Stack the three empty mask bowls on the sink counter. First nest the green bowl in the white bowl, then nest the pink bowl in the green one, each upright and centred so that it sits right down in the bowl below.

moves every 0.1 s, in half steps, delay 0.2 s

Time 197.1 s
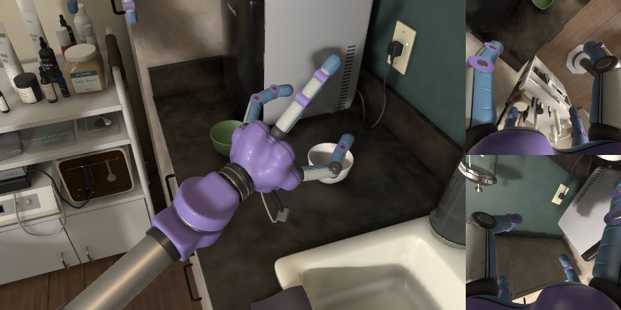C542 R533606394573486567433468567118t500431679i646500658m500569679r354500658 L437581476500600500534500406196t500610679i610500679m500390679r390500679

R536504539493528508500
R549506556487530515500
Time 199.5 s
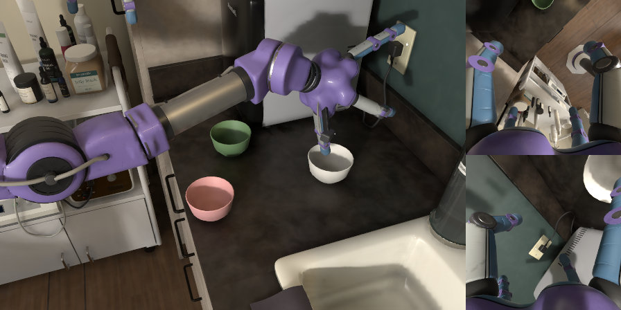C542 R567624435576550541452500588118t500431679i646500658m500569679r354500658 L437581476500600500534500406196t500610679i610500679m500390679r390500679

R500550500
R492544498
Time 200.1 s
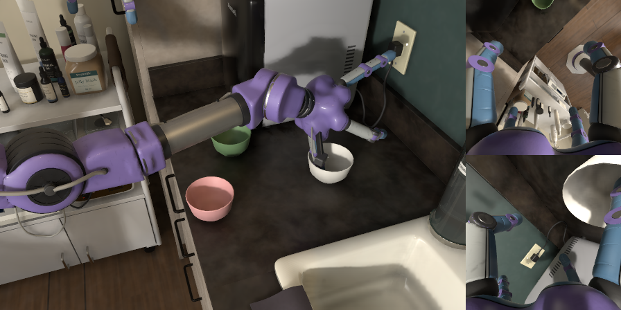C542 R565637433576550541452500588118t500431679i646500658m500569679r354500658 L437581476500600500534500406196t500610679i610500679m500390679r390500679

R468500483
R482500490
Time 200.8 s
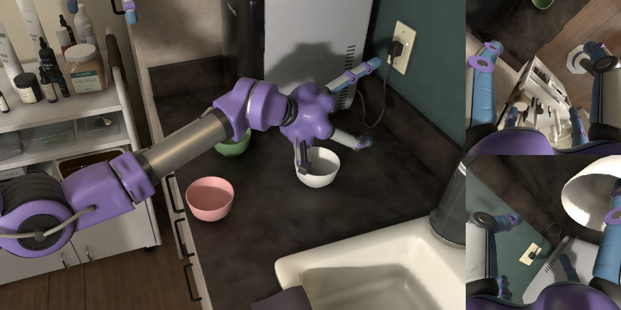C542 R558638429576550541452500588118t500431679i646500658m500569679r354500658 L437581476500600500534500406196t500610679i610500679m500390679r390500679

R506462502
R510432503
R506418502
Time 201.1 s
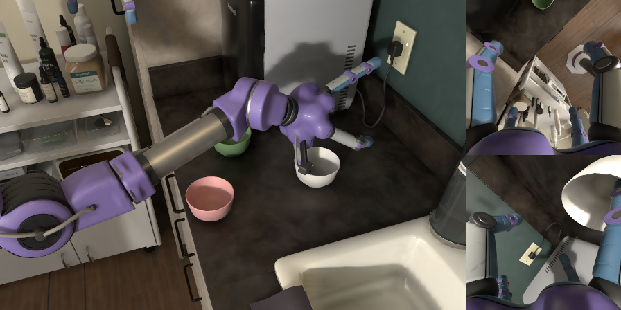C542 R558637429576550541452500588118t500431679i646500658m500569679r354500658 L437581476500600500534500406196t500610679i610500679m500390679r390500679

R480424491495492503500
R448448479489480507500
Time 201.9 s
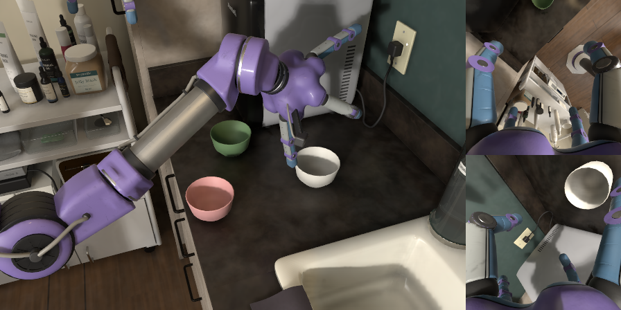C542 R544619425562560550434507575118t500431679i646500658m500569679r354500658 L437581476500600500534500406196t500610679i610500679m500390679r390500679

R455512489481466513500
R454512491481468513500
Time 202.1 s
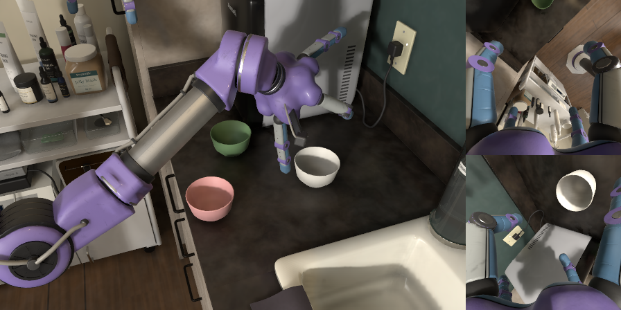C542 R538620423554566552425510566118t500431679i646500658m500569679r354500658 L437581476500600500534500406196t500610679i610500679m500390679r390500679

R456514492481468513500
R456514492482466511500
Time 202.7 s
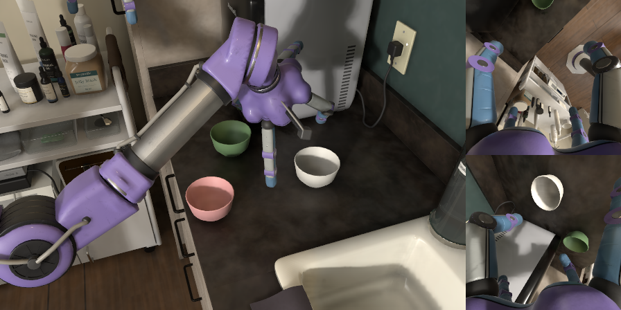C542 R523624420528580553406511534118t500431679i646500658m500569679r354500658 L437581476500600500534500406196t500610679i610500679m500390679r390500679

R450524511482468511500
R448526517482468511500
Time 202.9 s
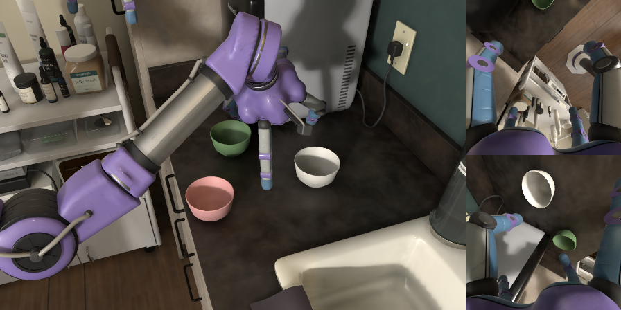C542 R518626420519585550403509522118t500431679i646500658m500569679r354500658 L437581476500600500534500406196t500610679i610500679m500390679r390500679

R445534533482468511500
R446540548482472511500
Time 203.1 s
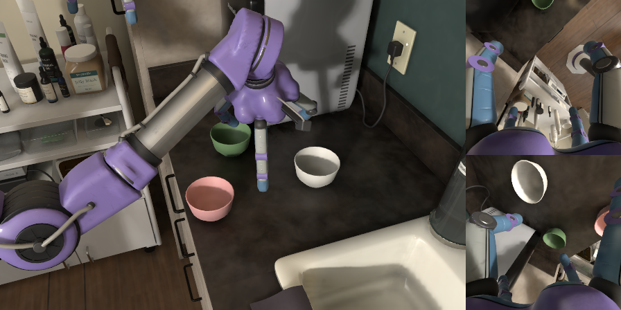C542 R513628421511588546401507510118t500431679i646500658m500569679r354500658 L437581476500600500534500406196t500610679i610500679m500390679r390500679

R452546569487482506500
R462550582
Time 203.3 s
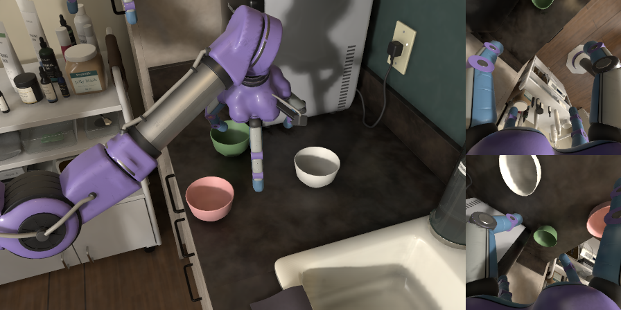C542 R507632423502591541400503498118t500431679i646500658m500569679r354500658 L437581476500600500534500406196t500610679i610500679m500390679r390500679

R468552584
R473550575
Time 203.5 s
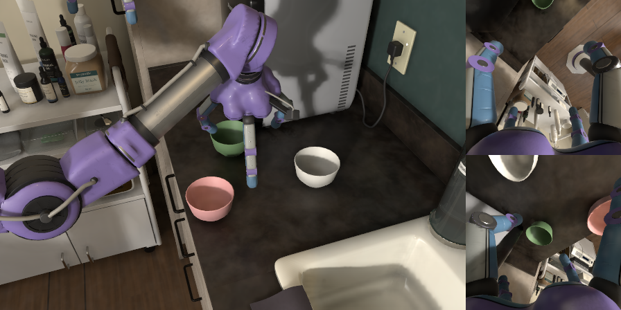C542 R501637430497593536400500491118t500431679i646500658m500569679r354500658 L437581476500600500534500406196t500610679i610500679m500390679r390500679

R478542554
R483530532
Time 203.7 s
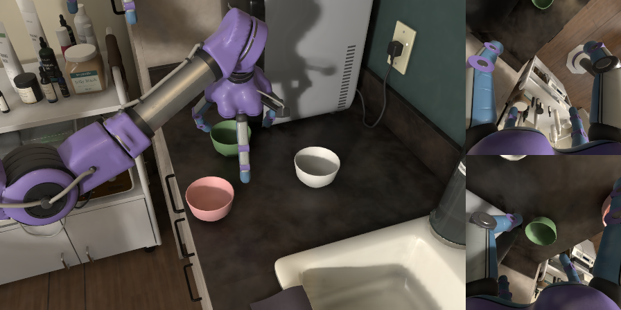C542 R498642439496593535401500490118t500431679i646500658m500569679r354500658 L437581476500600500534500406196t500610679i610500679m500390679r390500679

R491516514
hold
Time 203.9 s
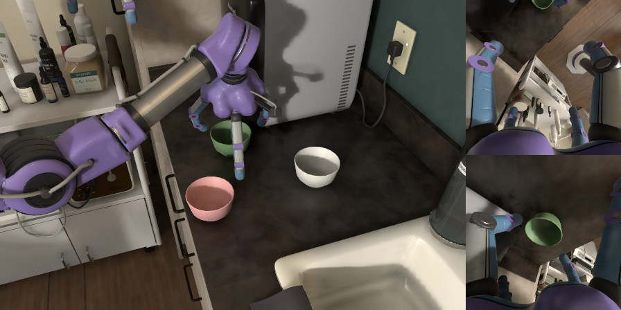C542 R495647445496594535401500490118t500431679i646500658m500569679r354500658 L437581476500600500534500406196t500610679i610500679m500390679r390500679

R500500500
hold
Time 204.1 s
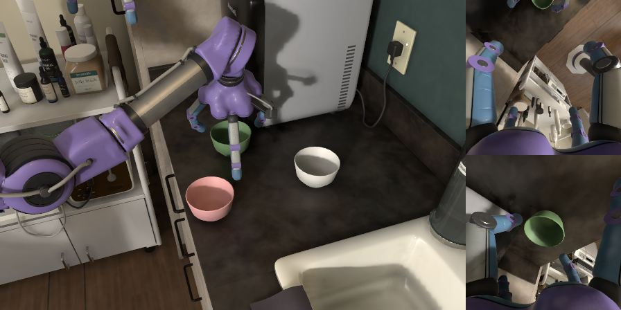C542 R494649447497594535400500490118t500431679i646500658m500569679r354500658 L437581476500600500534500406196t500610679i610500679m500390679r390500679

hold
R499510502
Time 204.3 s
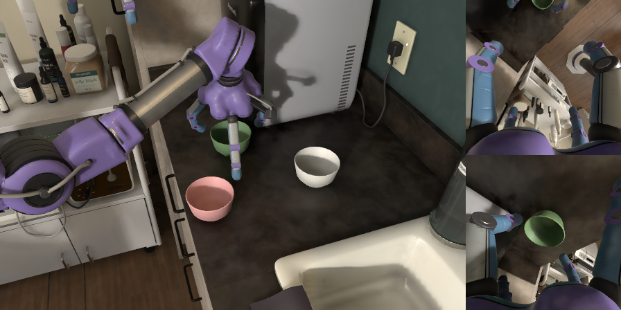C542 R494649447497593535400500490118t500431679i646500658m500569679r354500658 L437581476500600500534500406196t500610679i610500679m500390679r390500679

R501522504
R499532508
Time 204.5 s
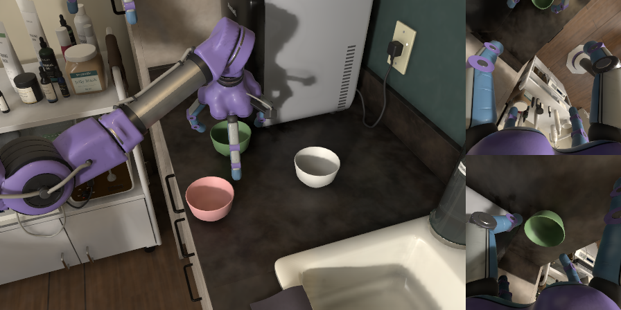C542 R494649447497593536400500490118t500431679i646500658m500569679r354500658 L437581476500600500534500406196t500610679i610500679m500390679r390500679

R501532511t500504500m500496500
R499528508i499500501m500495500r501500501
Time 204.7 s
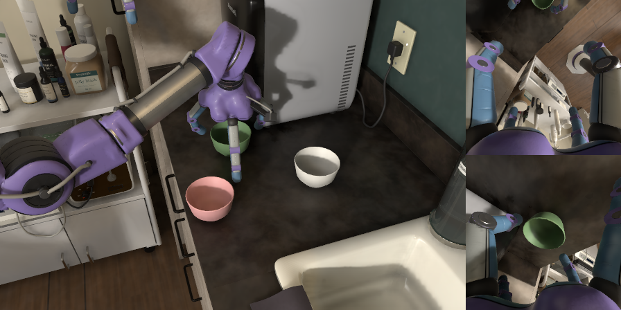C542 R494652448497593536400500490118t500431679i646500658m500569679r354500658 L437581476500600500534500406196t500610679i610500679m500390679r390500679

R500520506i500500499m500496500r500500499
Rt500503500i499500501m500495500r501500501
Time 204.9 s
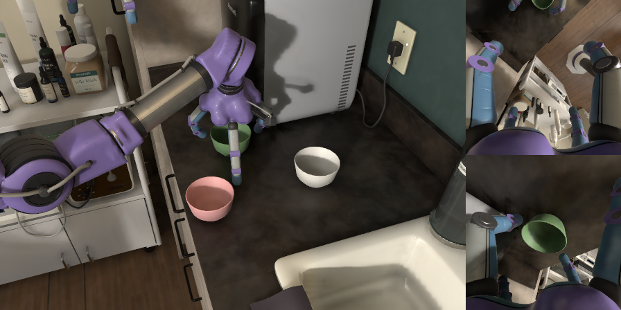C542 R494655449497593535400500490114t500433679i646500658m500567679r354500658 L437581476500600500534500406196t500610679i610500679m500390679r390500679

Rt500501500i501500499m500499500r499500499
R500500500
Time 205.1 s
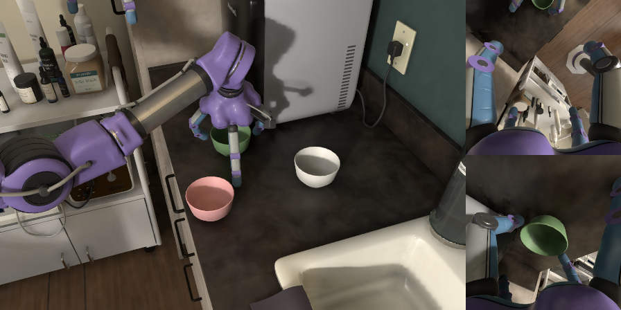C542 R494657449497593535400500490110t500435679i645500658m500564679r355500658 L437581476500600500534500406196t500610679i610500679m500390679r390500679

hold
Rm500501500
Rt500511500m500489500
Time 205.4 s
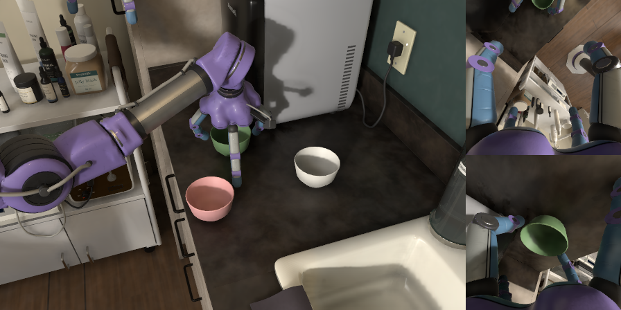C542 R494657449497593536400500490108t500436679i646500658m500563679r354500657 L437581476500600500534500406196t500610679i610500679m500390679r390500679

Rt500503500i499500501m500496500r501500501
Rt500503500i500500501m500497500r500500501
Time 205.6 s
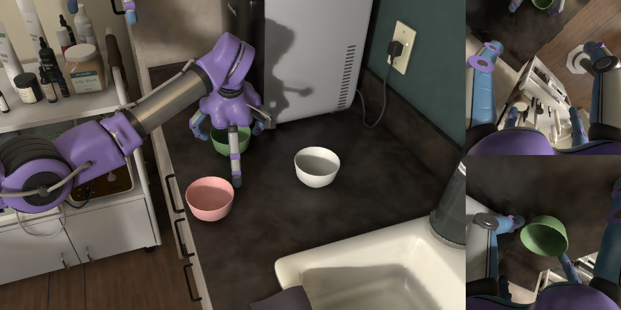C542 R494657449497593536400500490107t500436679i646500657m500563679r354500657 L437581476500600500534500406196t500610679i610500679m500390679r390500679

Rt500503499m500497499
Rt500508498i496500504m500491498r504500504
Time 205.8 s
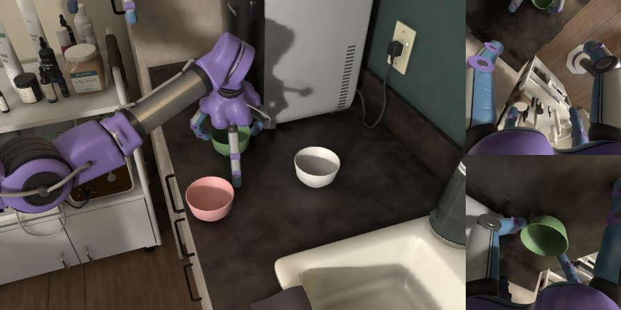C542 R494657449497593536400500490099t500440679i646500658m500559679r354500658 L437581476500600500534500406196t500610679i610500679m500390679r390500679

Rt500511498i492500506m500486497r508500507
R500490500i490500508m500485497r510500508
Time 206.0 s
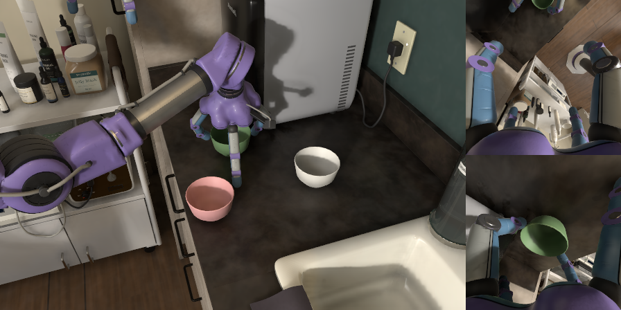C542 R494657449497593536400500490098t500442679i646500658m500559679r354500658 L437581476500600500534500406196t500610679i610500679m500390679r390500679

R500472500i492500506r509500507
R499448489i492500506r508500506
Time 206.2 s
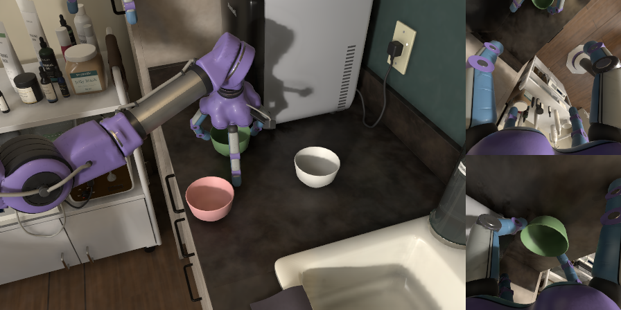C542 R494657449497593535400500490096t500443679i640500663m500558678r359500662 L437581476500600500534500406196t500610679i610500679m500390679r390500679

R499428470i492500505r508500505
R504428442i492500505r506500504
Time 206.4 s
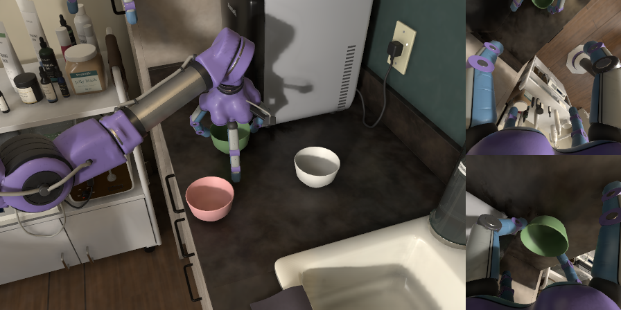C542 R494653449497593536400500490095t500443679i635500666m500558678r365500667 L437581476500600500534500406196t500610679i610500679m500390679r390500679

R514444418i492500505r505500503
R528464408499506502500i492500505r506500503
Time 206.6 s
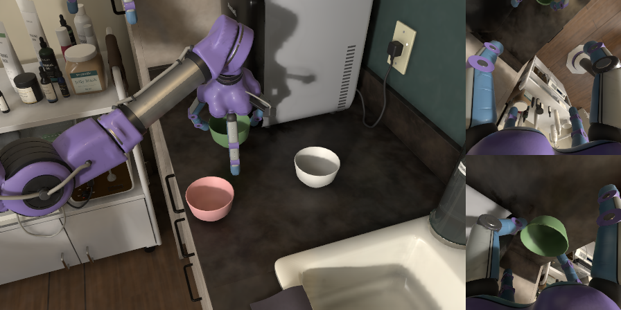C542 R494645445498593536400501491095t500443679i630500670m500558678r370500670 L437581476500600500534500406196t500610679i610500679m500390679r390500679

R538480416501520503500
R545490433501532503500r505500502
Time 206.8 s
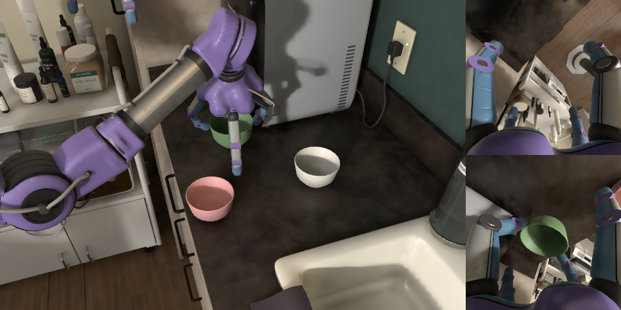C542 R496640436498593536400501491095t500443679i625500673m500558678r373500672 L437581476500600500534500406196t500610679i610500679m500390679r390500679

R546496450499536502500r505500502
R547494465500538500500r506500503
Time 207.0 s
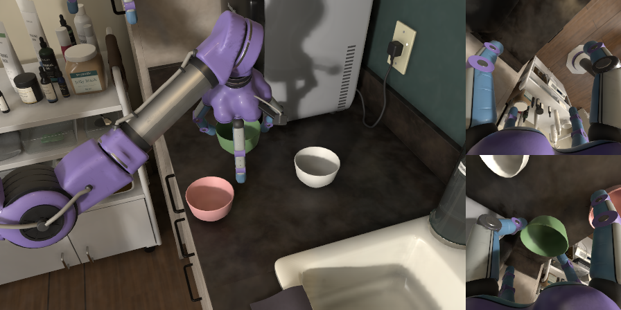C542 R500638428501593537400501501095t500443679i621500675m500558678r377500674 L437581476500600500534500406196t500610679i610500679m500390679r390500679

R546496475500538500500
R545496479501538498500
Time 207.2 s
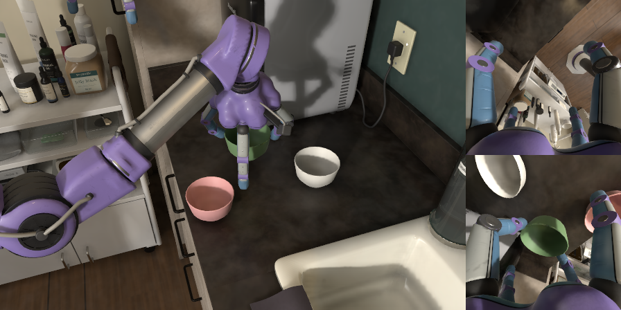C542 R505638423505593536401500514095t500443679i621500676m500558678r380500675 L437581476500600500534500406196t500610679i610500679m500390679r390500679

R545494485501538498500
R545492490501538498500
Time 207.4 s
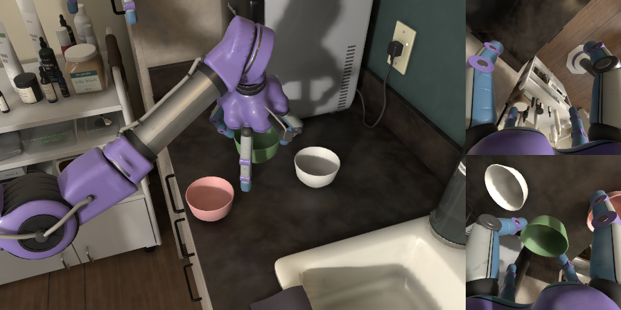C542 R511638421510593535404500528095t500443679i621500676m500558678r383500677 L437581476500600500534500406196t500610679i610500679m500390679r390500679

R544492493501538498500
R546496496501538498500
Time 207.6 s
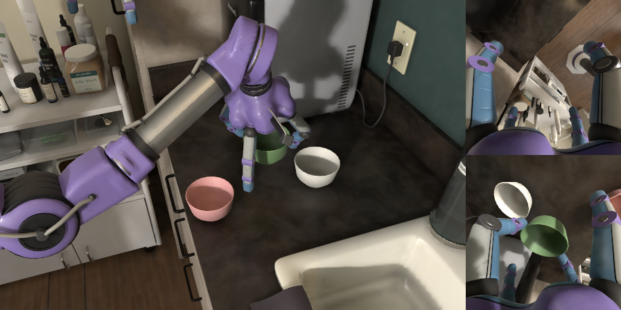C542 R515637419515593534409500541095t500443679i621500676m500558678r384500677 L437581476500600500534500406196t500610679i610500679m500390679r390500679

R547494499501538498500
R548494501501538498500
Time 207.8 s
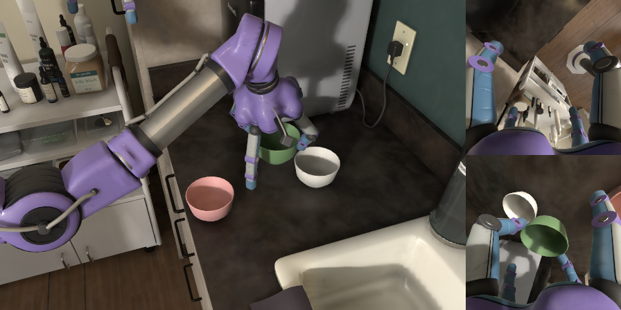C542 R520636419520593531416500553095t500443679i621500676m500558678r384500677 L437581476500600500534500406196t500610679i610500679m500390679r390500679

R551494504501538496500
R554496507501538496500
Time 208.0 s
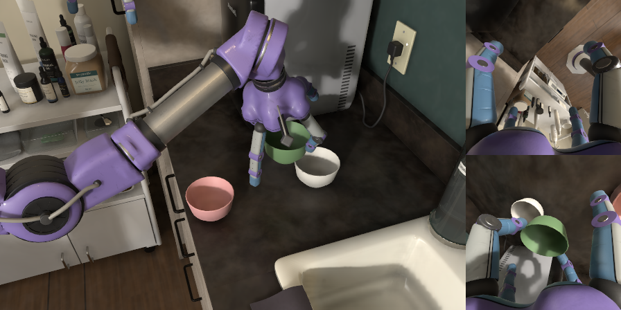C542 R526636418524593529424500565095t500443679i621500676m500558678r384500677 L437581476500600500534500406196t500610679i610500679m500390679r390500679

R561498512501538498500
R556502514501532498500
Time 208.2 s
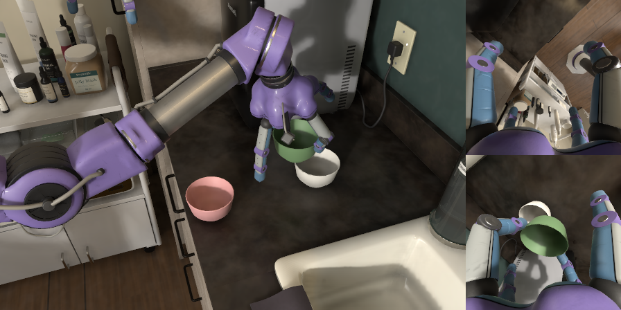C542 R531635419528592525433500575095t500443679i621500676m500558678r384500677 L437581476500600500534500406196t500610679i610500679m500390679r390500679

R542510512501520496500
R527516509499512496500
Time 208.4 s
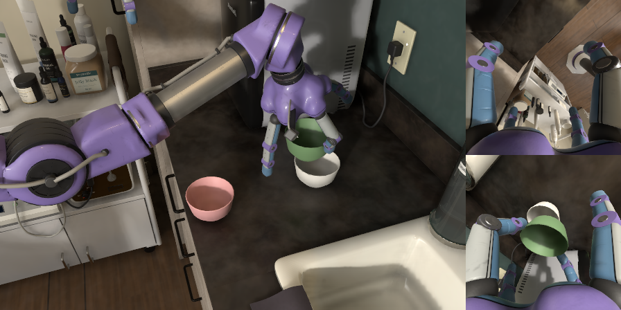C542 R538635420531593522444499583095t500443679i621500676m500558678r384500677 L437581476500600500534500406196t500610679i610500679m500390679r390500679

R513510504
hold
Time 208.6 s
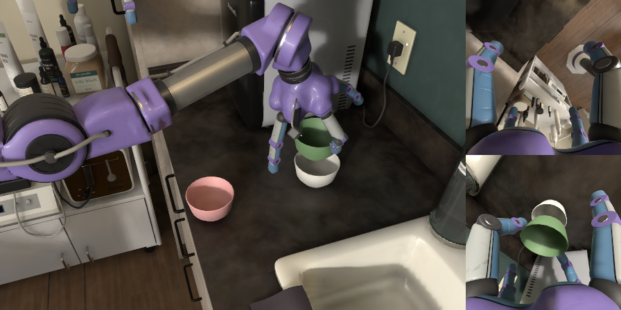C542 R542637421533592520450499586095t500443679i621500676m500558678r384500677 L437581476500600500534500406196t500610679i610500679m500390679r390500679

hold
hold
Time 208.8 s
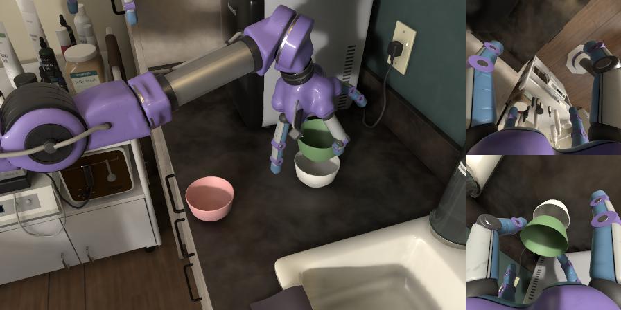C542 R543637421534592519451500587095t500443679i621500676m500558678r384500677 L437581476500600500534500406196t500610679i610500679m500390679r390500679

hold
hold
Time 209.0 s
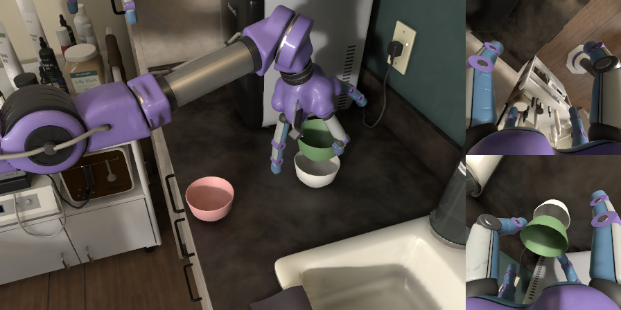C542 R543637421534592519451500587095t500443679i621500676m500558678r384500677 L437581476500600500534500406196t500610679i610500679m500390679r390500679

R500512500
R501528498
R501546496499502502500
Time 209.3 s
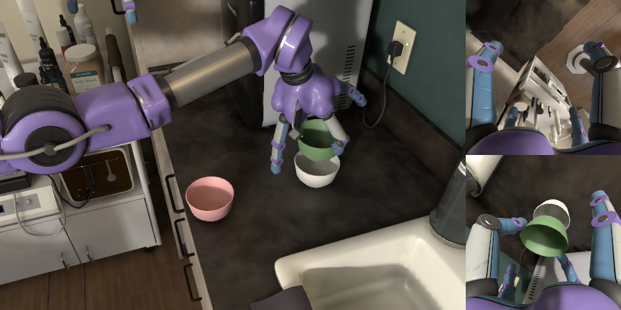C542 R543637421534592519451500587095t500443679i621500676m500558678r384500677 L437581476500600500534500406196t500610679i610500679m500390679r390500679

R501552496
R500544500m498486498r501500500
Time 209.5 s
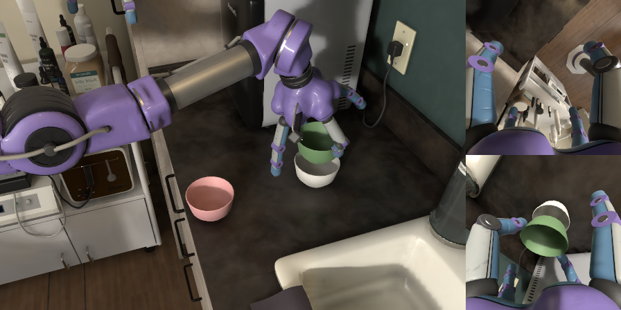C542 R543640421534592519451500587095t500443679i621500676m500558678r384500677 L437581476500600500534500406196t500610679i610500679m500390679r390500679

R500534500
R500524500
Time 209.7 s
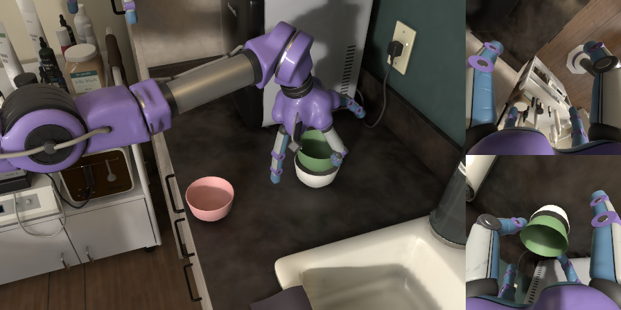C542 R543646421534592519451500587095t500443679i621500676m500558678r384500677 L437581476500600500534500406196t500610679i610500679m500390679r390500679

R500518500
R500510500m501486497
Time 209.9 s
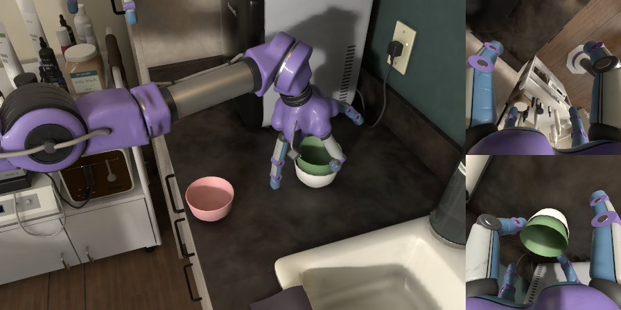C542 R543650421534592519451500587095t500443679i621500676m499558679r385500677 L437581476500600500534500406196t500610679i610500679m500390679r390500679

R500504500
hold
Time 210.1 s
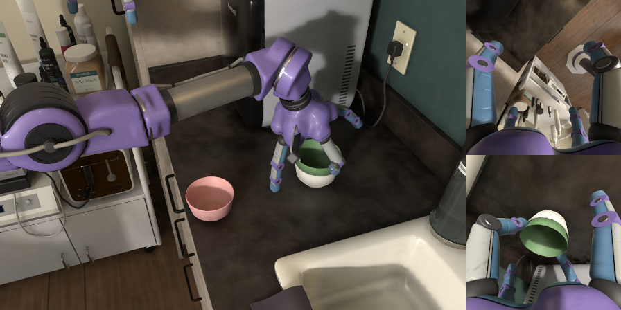C542 R543652421534592519451500587095t500443679i621500676m499558679r385500677 L437581476500600500534500406196t500610679i610500679m500390679r390500679

hold
Rt500507499m501490498
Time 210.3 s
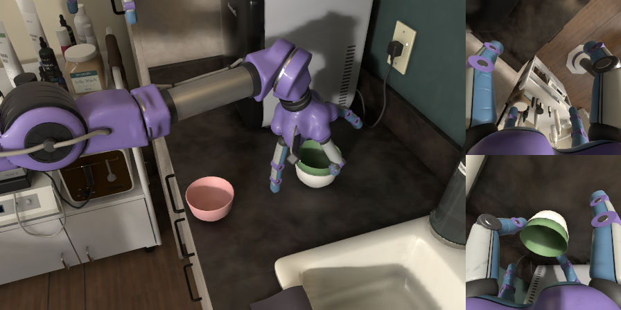C542 R543652421534592519451500587095t500443679i621500676m499557679r385500677 L437581476500600500534500406196t500610679i610500679m500390679r390500679

Rt500502499m500496499
Rt500499500m500501500
Rt500497500m500503500
Rt500495500m500505500
Rt500494500i512500492m501507500r485500492
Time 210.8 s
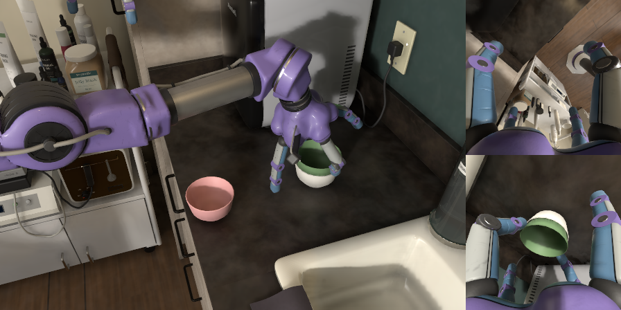C542 R543652421534592519451500587097t500442679i621500676m499558679r385500677 L437581476500600500534500406196t500610679i610500679m500390679r390500679

Ri519500488m501504500r479500489
Ri519500487r480500488
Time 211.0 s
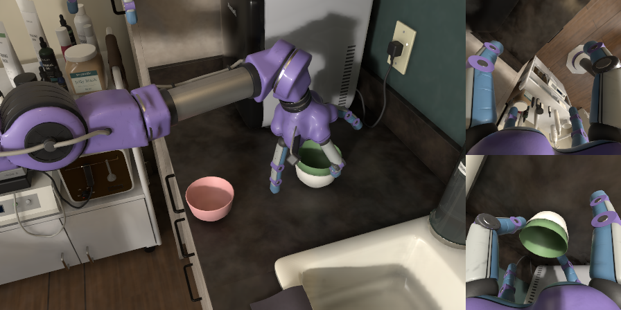C542 R543652421534592518451500587102t500439679i621500676m499561679r385500677 L437581476500600500534500406196t500610679i610500679m500390679r390500679

R500496500t500496500i513500490m500504500r485500489
R498482499t500496500r495500496
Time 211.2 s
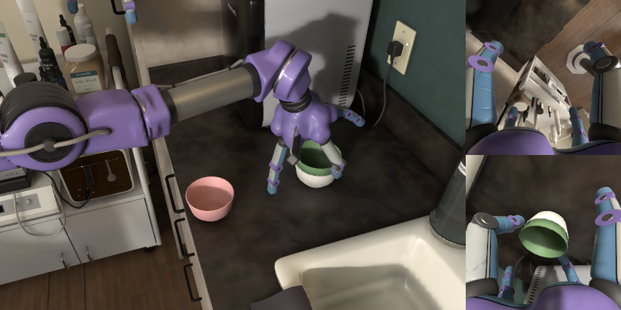C542 R543652421534592518451500587109t500436679i631500669m500564679r372500671 L437581476500600500534500406196t500610679i610500679m500390679r390500679

R493466496i505500496r495500496
R482458490i505500496r495500496
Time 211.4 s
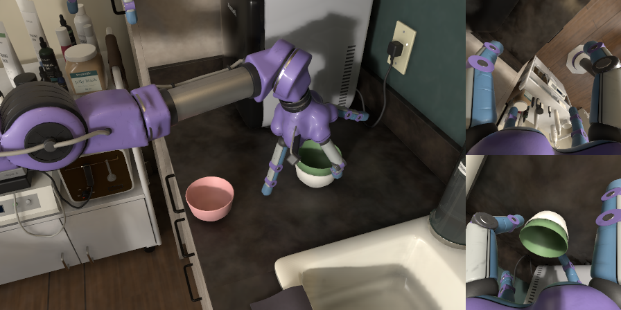C542 R543652421534592519451500587111t500434679i640500663m500565679r363500666 L437581476500600500534500406196t500610679i610500679m500390679r390500679

R473460487r495500496
R469462486i502500498r495500495
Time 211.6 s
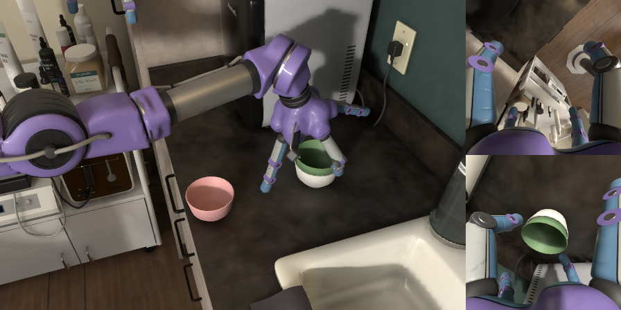C542 R542649420534592519452500587116t500432679i642500661m500568679r360500663 L437581476500600500534500406196t500610679i610500679m500390679r390500679

R463464484i502500498
R449470477499498502500r496500496
